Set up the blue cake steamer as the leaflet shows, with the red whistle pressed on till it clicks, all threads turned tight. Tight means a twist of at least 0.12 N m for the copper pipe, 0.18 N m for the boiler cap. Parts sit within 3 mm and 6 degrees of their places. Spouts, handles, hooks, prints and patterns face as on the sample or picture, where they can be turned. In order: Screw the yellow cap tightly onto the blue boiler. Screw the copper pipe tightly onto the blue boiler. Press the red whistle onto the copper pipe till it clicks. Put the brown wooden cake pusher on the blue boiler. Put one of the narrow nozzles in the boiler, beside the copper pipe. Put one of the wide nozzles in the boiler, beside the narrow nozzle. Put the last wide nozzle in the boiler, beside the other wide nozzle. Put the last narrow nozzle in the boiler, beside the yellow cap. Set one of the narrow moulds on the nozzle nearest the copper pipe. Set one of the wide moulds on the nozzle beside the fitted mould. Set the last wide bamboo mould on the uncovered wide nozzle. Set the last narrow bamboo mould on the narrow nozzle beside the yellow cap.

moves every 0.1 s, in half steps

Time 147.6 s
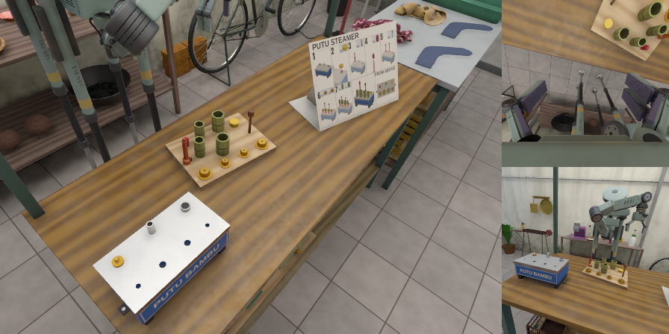C548 R481616503501600497455498411120e438591434

R500500500500500500460
R503508494500500500460
R506520487500498500460
R513536474500492500460
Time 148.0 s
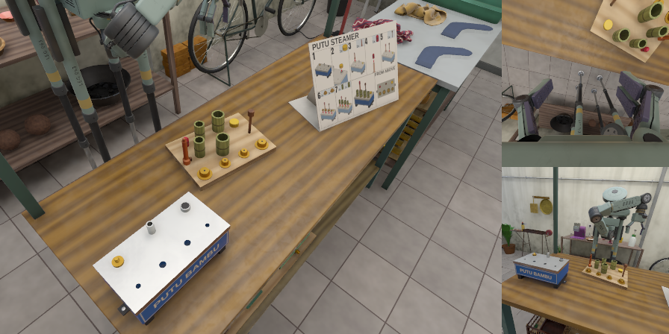C548 R482619501501600497456498410101e438592433

R518552462501482501460
R523566454501474501460e480542468
R527576446501468501500e460524472
R525580442500464500500e462532471
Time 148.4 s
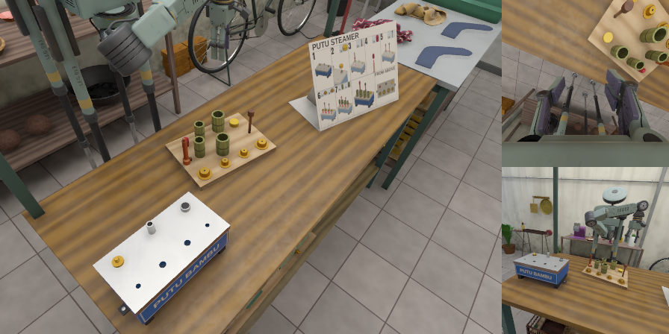C548 R487634490500600498476498403064e433601426

R527578443500464500500e467534473
R528578442501466501500e472534477
R528580442501466501500e469526480
R527580446501466499500e474526484
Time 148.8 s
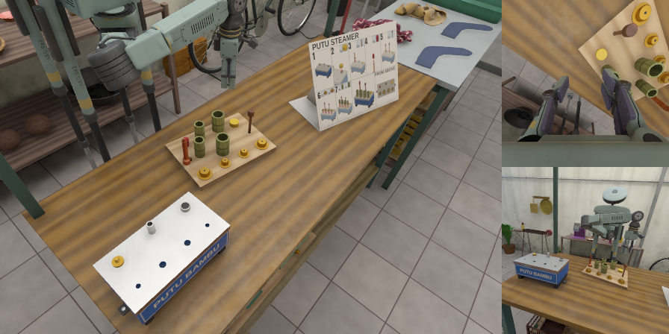C548 R494652478499600499503499400056e427608421

R527580446501466499500e484544482
R523578451500470500500
R519574461500478500500
R513560474500486497500
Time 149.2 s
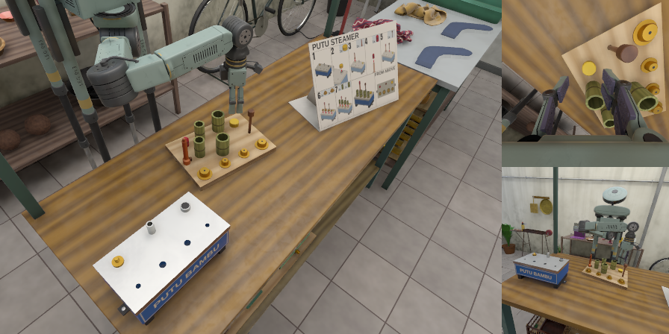C548 R498669468499600500522501403056e425618418

R506542487
R503522494
R501508499
hold
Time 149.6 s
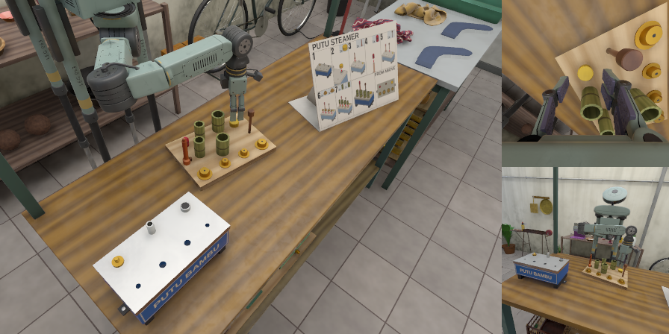C548 R499673467500600500524500403056e424621417

hold
hold
R500514500
R500530500
R500538500
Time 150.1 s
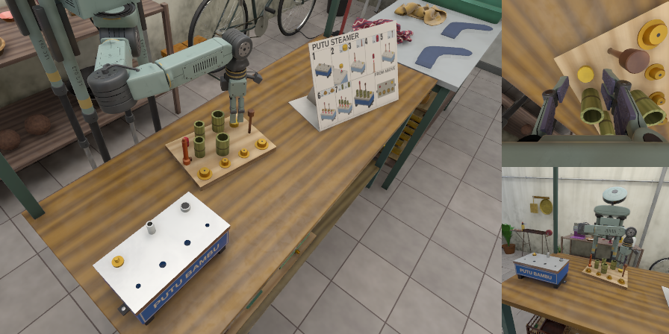C548 R499676467500600500524500403056e424623417

R500538500500500500470
R500532500
R500520500
R500510500
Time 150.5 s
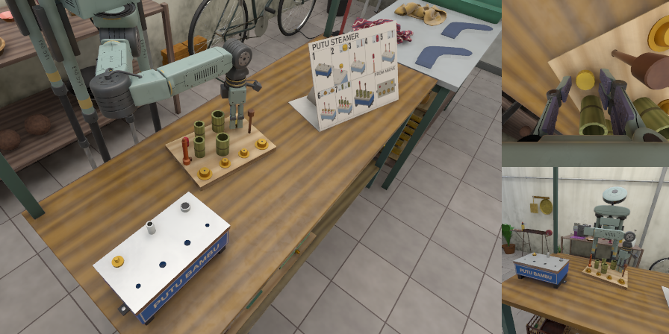C548 R499683467500600500524500403044e424626416

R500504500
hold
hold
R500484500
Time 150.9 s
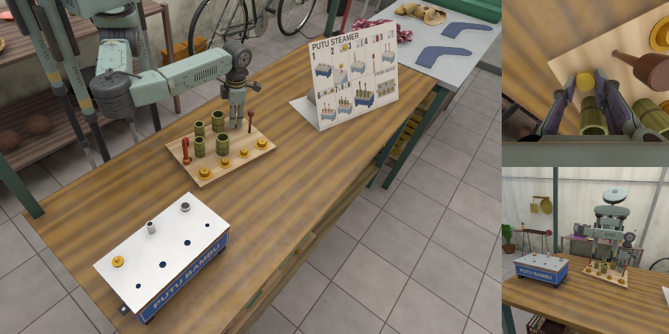C548 R499683467500600500524500403032e424626416

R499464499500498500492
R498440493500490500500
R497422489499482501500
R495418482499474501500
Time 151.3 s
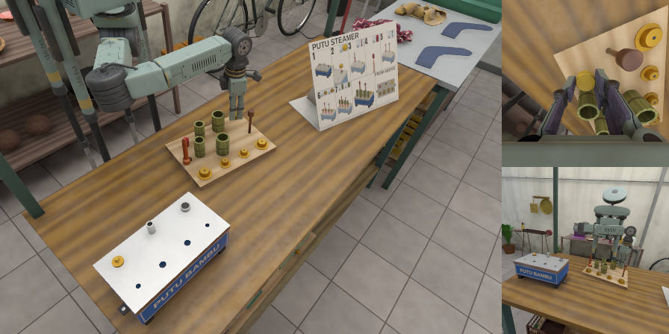C548 R498671466500600500531500405033e423620417

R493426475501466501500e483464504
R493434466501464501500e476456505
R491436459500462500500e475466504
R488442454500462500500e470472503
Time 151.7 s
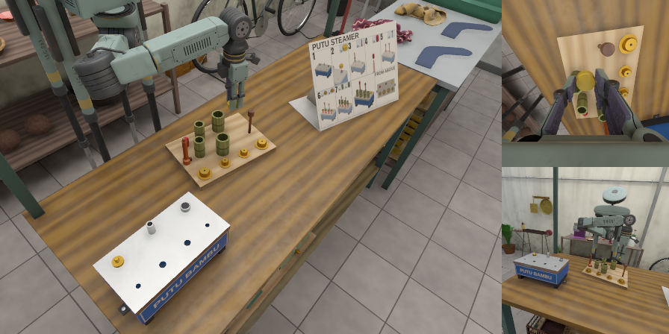C548 R497656459500600500555500416032e418612418

R487450448500462500500e466466505
R486456441499462501500e468476503
R484462437499462501500e470490500
R485472433500462500500e463484502
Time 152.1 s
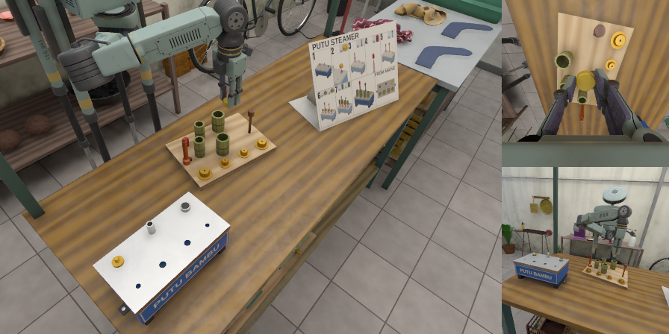C548 R494647448500600500574500432032e411608418

R484476431500462500500e465482503
R482478430500462500500e472498499
R482484430500464500500e473496500
R482488427497462500500e472486504
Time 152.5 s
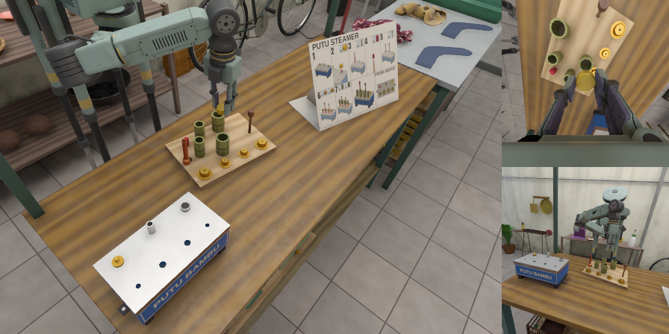C548 R490641431500600501591501459032e404606418

R482490427497462500500e477498501
R482494427500462500500e484512497
R482498427500462500500e483500501
R482500427499462501500e483484507
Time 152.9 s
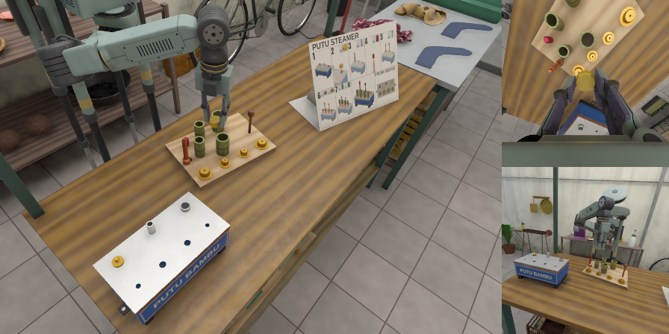C548 R486640415500600501599500486032e400606418

R482498427497462500500
R482500427499462499500
R482500430500462500500
R482500427500462500500e501504499
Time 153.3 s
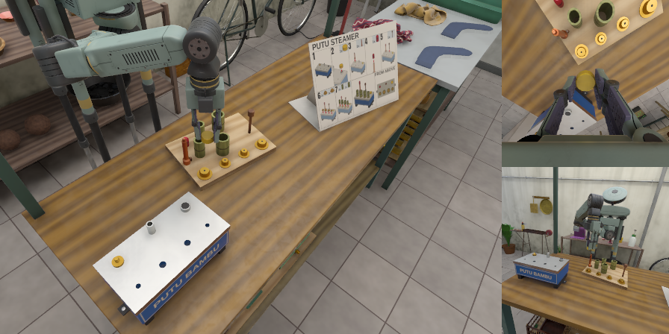C548 R482640400500600501599500515032e398607418

R482500427497462500500e499486504
R482500427497462500500e502488504
R481500426499462499500
R482500424500462500500
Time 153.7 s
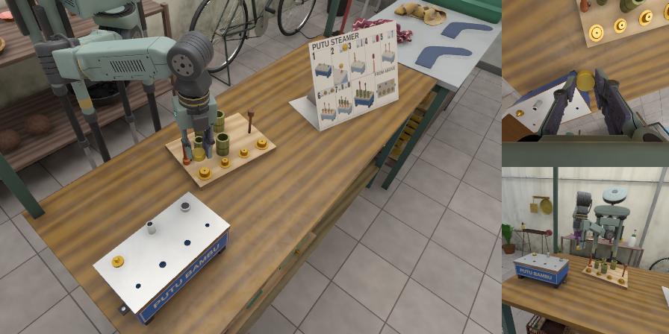C548 R478639385500600500592500539032e399606418

R480500420499464501500
R480500417497472500500
R480500420497480500500
R486500438
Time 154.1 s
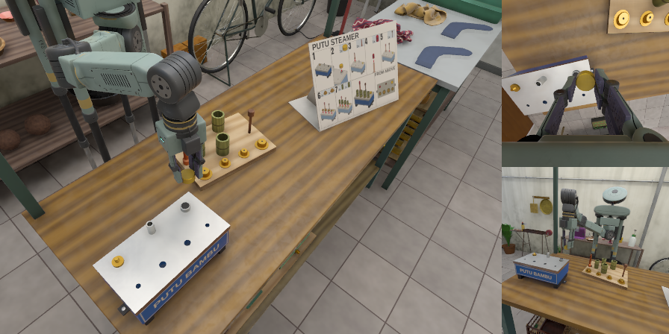C548 R474639366500600501580500560032e406607418

R491500459
R496500480
hold
R500500500500500500500
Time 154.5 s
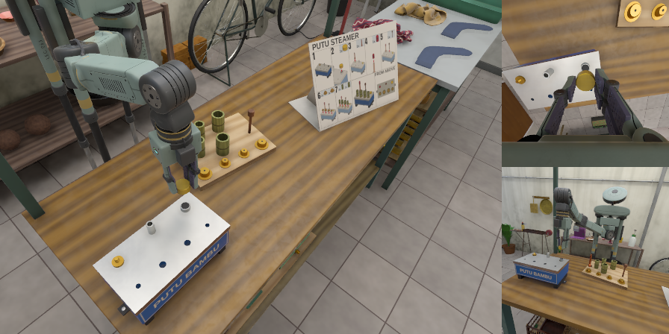C548 R472639360500600500579501561032e409607418

hold
hold
hold
R500516500
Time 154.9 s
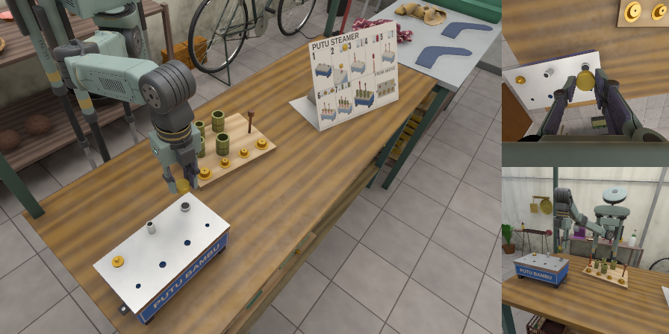C548 R472640360500600500579500561032e409607418

R501534499
R500550497
R499552499
R499550501
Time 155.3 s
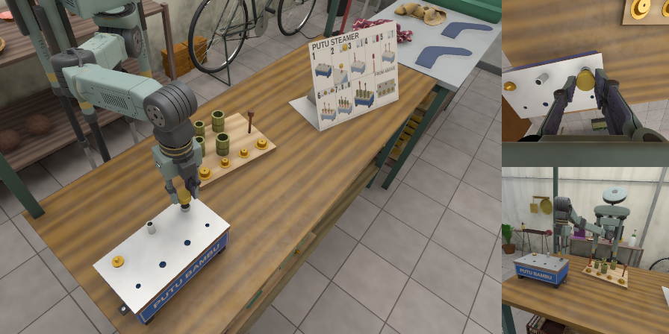C548 R472650360500600500579500561032e406612417

R500540500
R500530500
R500520500
R500518500
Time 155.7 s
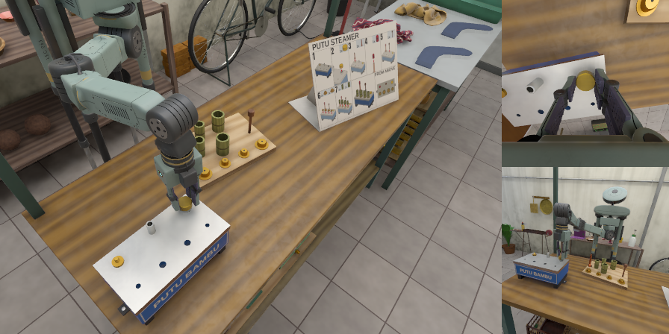C548 R472656360500600500579500561032e404615416

R500518500
R500512500
hold
R500506500501500501500
hold
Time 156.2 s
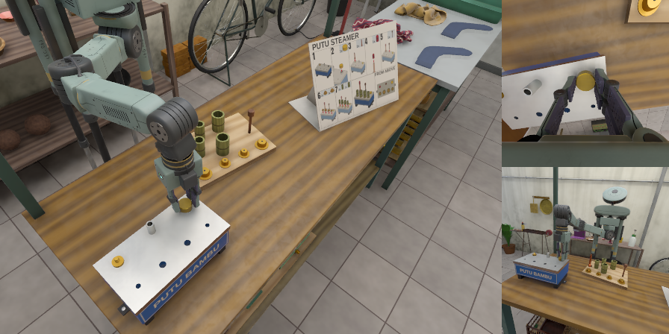C548 R472658360500600500579500561032e404616415

hold
R500506500500544500500
R500506500500590500500
R500506500501606501500
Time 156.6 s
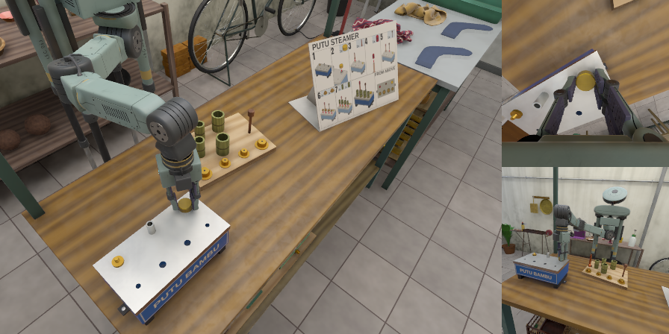C548 R472658360500600500597500523032e404616415

R500506500500612500500
R500504500500610500500
R501504499501612501500
R500504500500612500500
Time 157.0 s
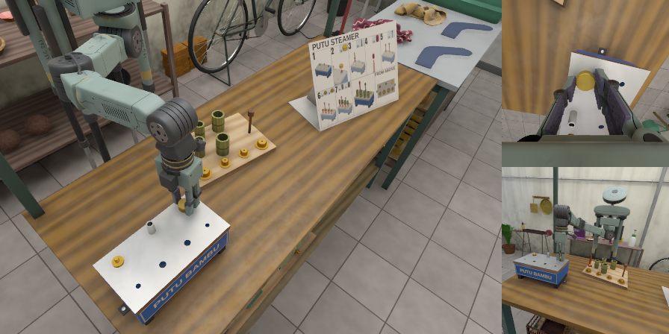C548 R472658360500600500583500445032e404615416

R500504500499610501500
R499504499500612503500
R499504499500608500500
R499504499500608500500
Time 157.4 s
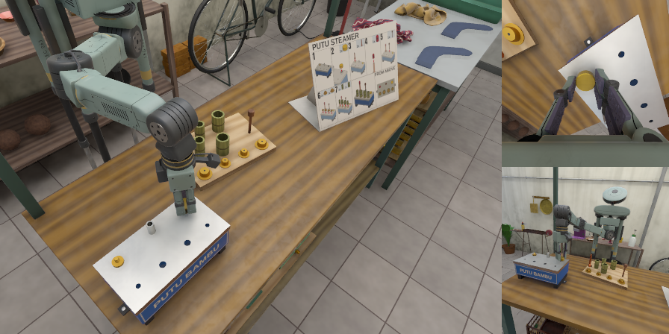C548 R472658360500600500527500404032e403613416

R499504499500612503500
R499504499500612503500
R499504499500612500500
R499504499500610500500
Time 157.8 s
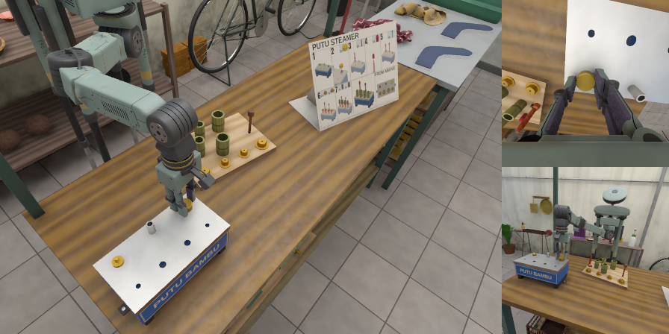C548 R472658360500600500439500421032e403612416

R499502499500610503500
R497502500500610503500
R499502501499612501500
R499502501500608503500
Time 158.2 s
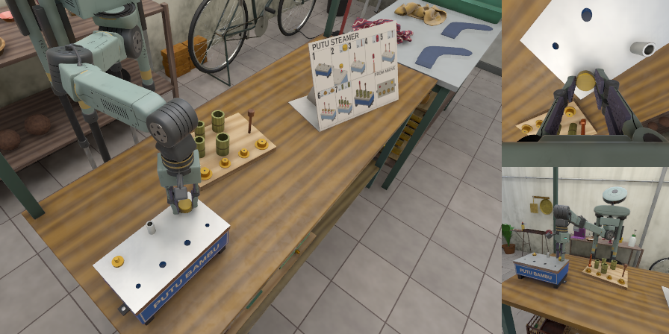C548 R472658360500600500400500492032e403610417

R499502501501608501500
R499502501500608503500
R499502501500610503500
R499502501501608501500
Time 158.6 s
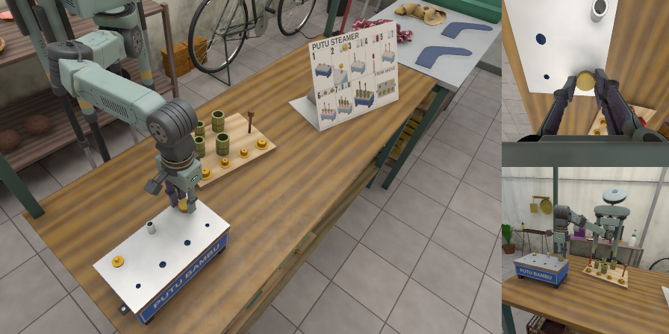C548 R472658360500600500420500560032e403608418

R499502501501608501500
R500502503501610501500
R501502501501608501500
R501500501501608501500
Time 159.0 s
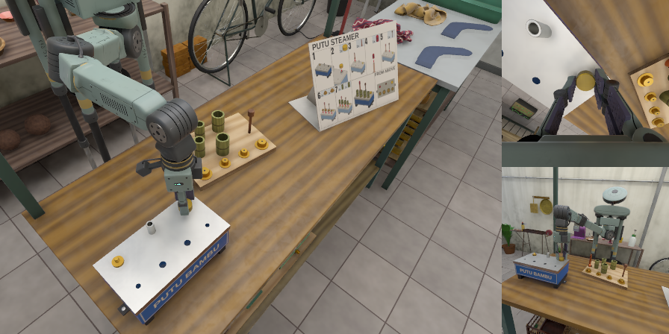C548 R472658360500600500488500599032e404605419

R501500501501602501500
R501500501501562501500
hold
hold
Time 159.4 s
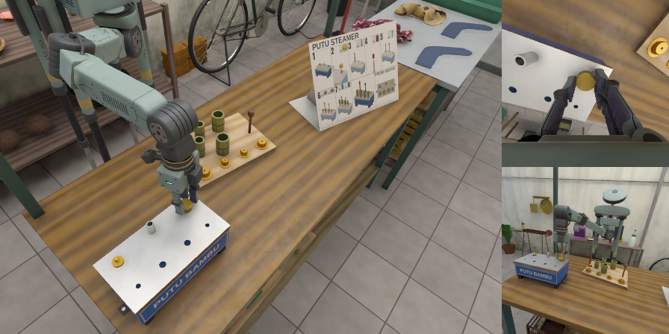C548 R472658360500600500536500593032e404604419

R500500500500500500500
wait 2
R501500501500496500510
R501500501500486500507
R501500501501452499500
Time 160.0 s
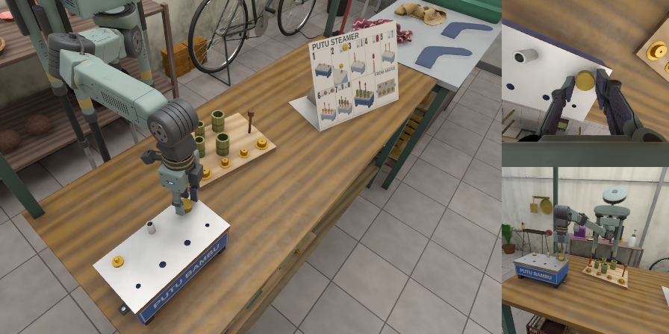C548 R472658360500600500532500595037e404604419

R500500500501414499500
R499500499500396500500
R499500499500394500500
R500500500500394500500
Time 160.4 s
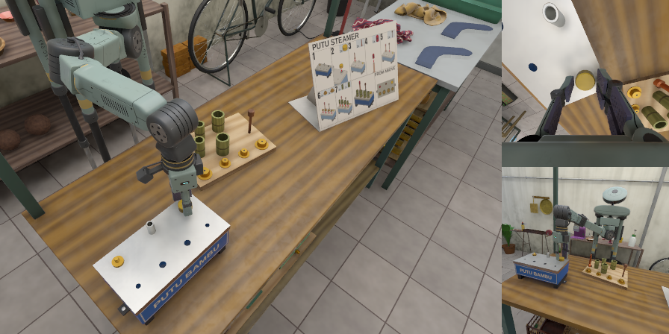C548 R472658360500600501453499588039e404606418

R500500500500394500500
R500500500500394500500
R500500500500396500500
R500500500500396500500
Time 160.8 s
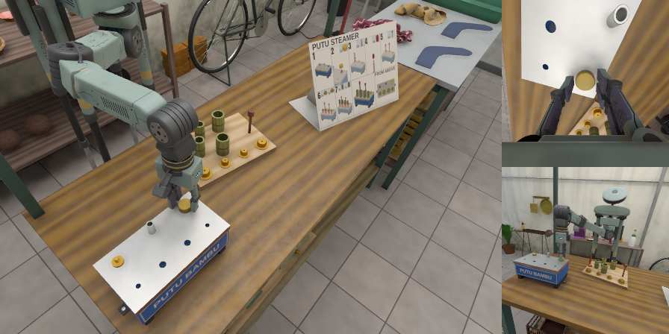C548 R472658360500600500404500528039e404608418

R500500500500394500500
R500500500500392500500
R500500500501400499490
R500500500500430500500
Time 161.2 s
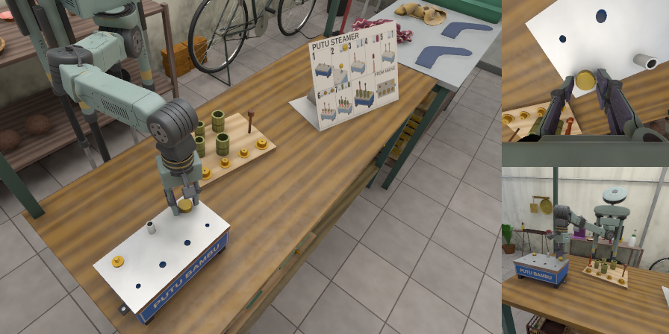C548 R472658360500600501411500455037e403610417

hold
R500502500500528500500
R500502500500574500500
R500502500500596500500
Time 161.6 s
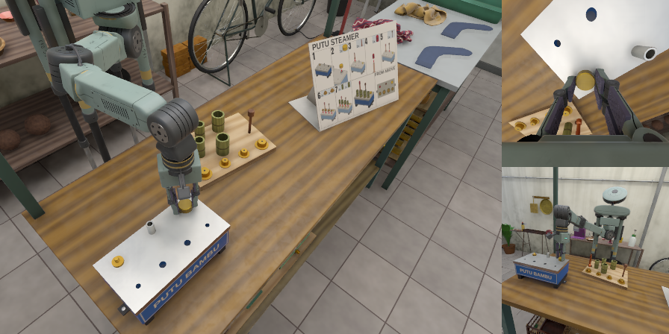C548 R472658360500600500401500484032e404610417

R500502500500596500495
R500502500500596500500
R500502500500596500500
R500502500500596500500
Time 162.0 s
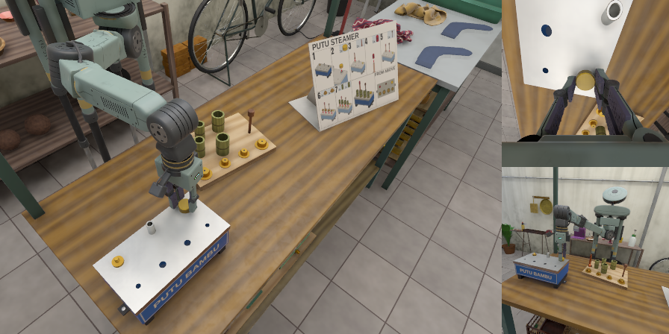C548 R472658360500600500415500553032e404608418

R500502500500596500500
R500502500501598501500
R500502500501596501500
R500502500499598501500
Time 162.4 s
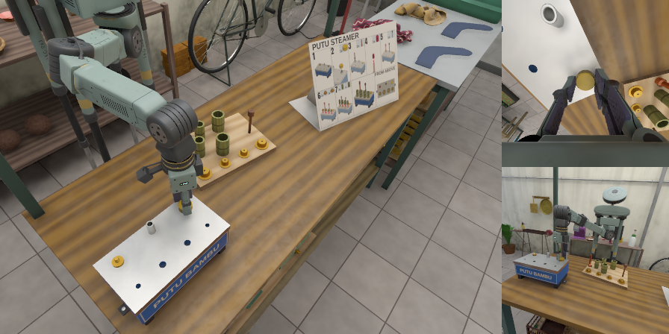C548 R472658360500600501472500596032e404606418

R500502500499594501500
R500502500500598500500
R500502500500592500500
R500502500501554501500
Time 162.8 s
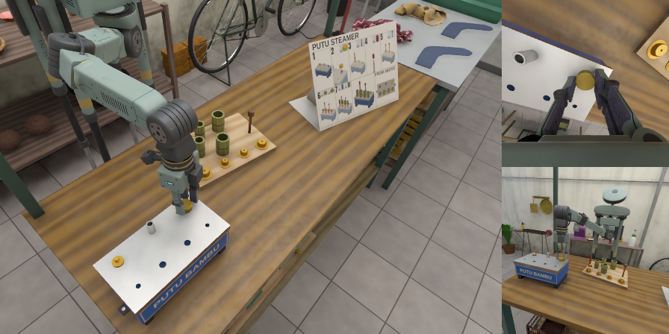C548 R472658360500600500538500592032e404604419

R500500500501520501500
hold
hold
R500500500500496500510
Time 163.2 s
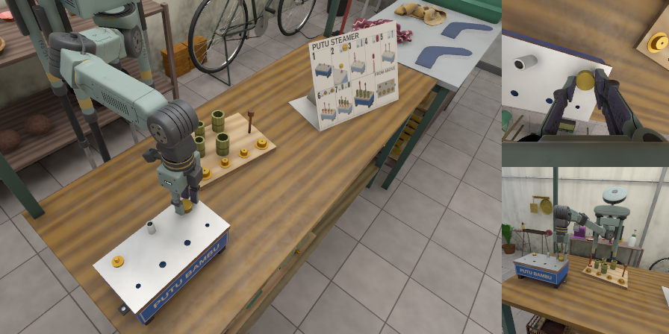C548 R472658360500600501541500591032e405603419

R500500500500484500507
R500500500500448500500
R500500500500412500500
R500500500500392500500
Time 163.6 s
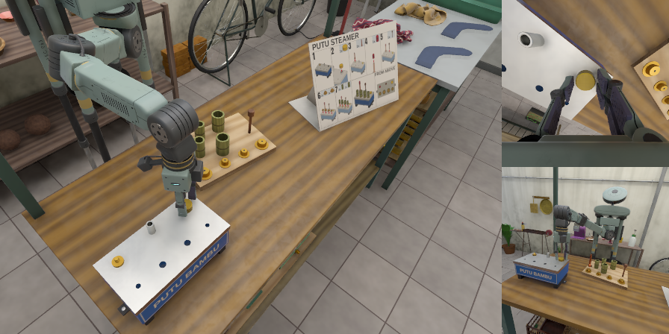C548 R472658360500600500496500600039e404604419

R500500500501388499500
R500500500501390499500
R500500500500388500500
R500500500500388500500
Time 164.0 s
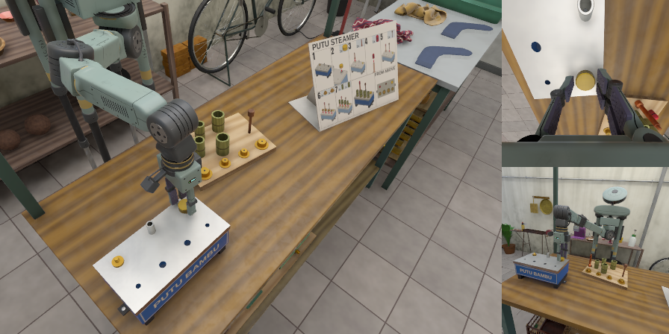C548 R472658360500600500423500564039e404607418

R500500500500390500500
R500500500500390500500
R500500500500390500500
R500502500500390500500
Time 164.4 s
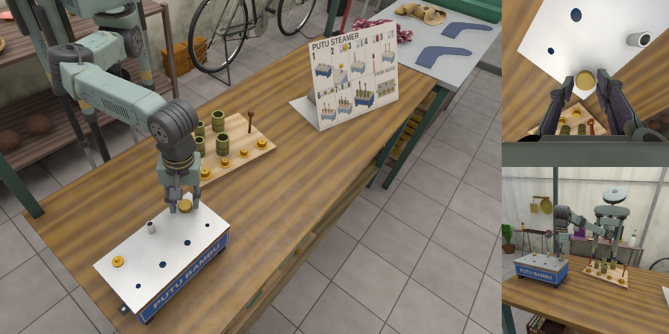C548 R472658360500600500401500485039e404609417

R500500500501392499500
R500500500501392499500
R500500500500390500500
R500500500500388500500
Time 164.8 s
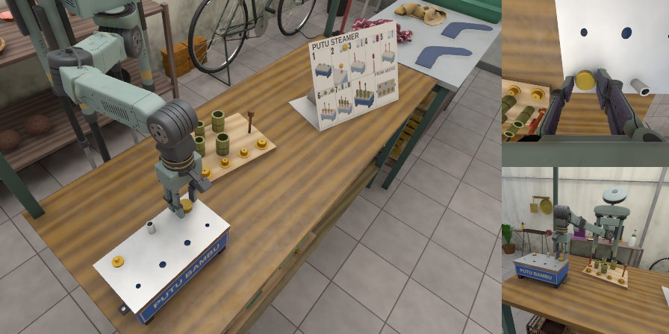C548 R472658360500600500436500423039e403611417

R500500500500392500500
R500500500500390500500
R500500500500390500500
R500500500500390500500
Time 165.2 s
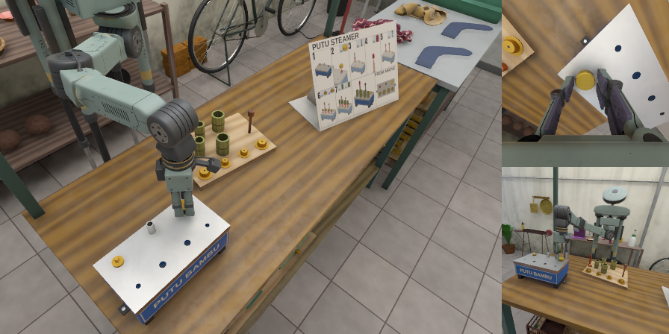C548 R472658360500600500523500403039e403613416

R500500500501388499500
R500502500503390500500
R500502500500388500500
R501500501500390500500
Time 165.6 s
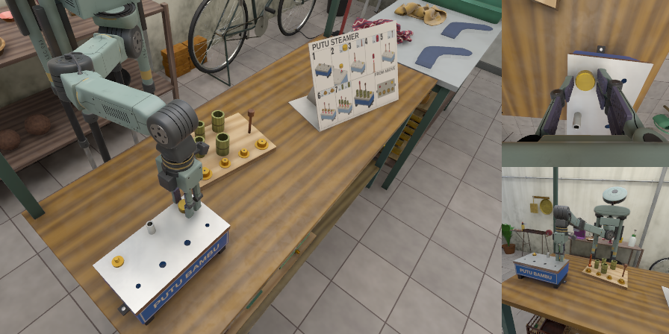C548 R472659360500600500588500452039e404615416

R500498500500398500483
R500500500500430500500
hold
R500500500500532500500
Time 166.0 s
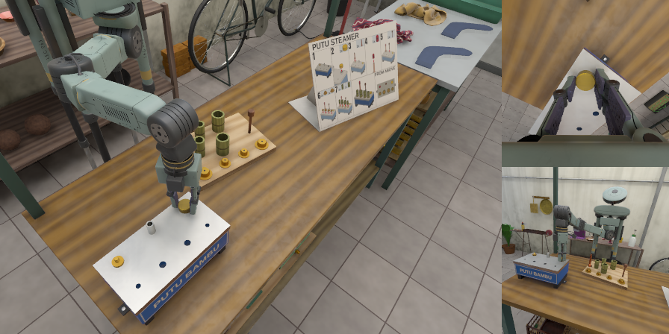C548 R472658360500600500599500488033e404615416

R500500500500582500500
R500500500500604500500
R500500500500608500500
R500500500499610501500
